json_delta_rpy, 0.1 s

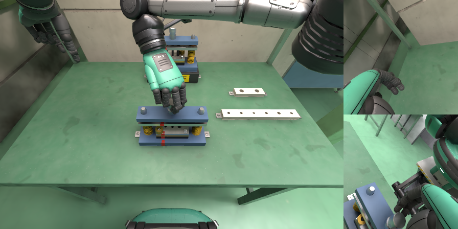R 408 -1 177, 1 -2 -100, -88 -47 0, 25, tips 15 26 125, 24 67 126, 6 66 126, -10 40 66, -22 39 59. L 521 285 260, -1 1 -100, -71 -71 0, 62, tips 15 -8 124, 23 -85 125, 6 -86 126, -10 -40 66, -21 -39 60. Base. Head 0 44. Camera 136 1 465, 62 0 -78, 0 -100 0

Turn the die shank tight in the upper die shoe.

{"right": {"position": {"x": -0.3, "y": -0.6, "z": -0.2}, "rotation": {"roll": 0.0, "pitch": 0.0, "yaw": -7.0}, "grip": 0.08, "thumb": {"thumb_x": 0.0, "thumb_y": -1.2, "thumb_z": -0.4}, "index": {"index_x": 0.0, "index_y": -2.7, "index_z": 0.0}, "middle": {"middle_x": 0.0, "middle_y": -1.1, "middle_z": 0.0}}}
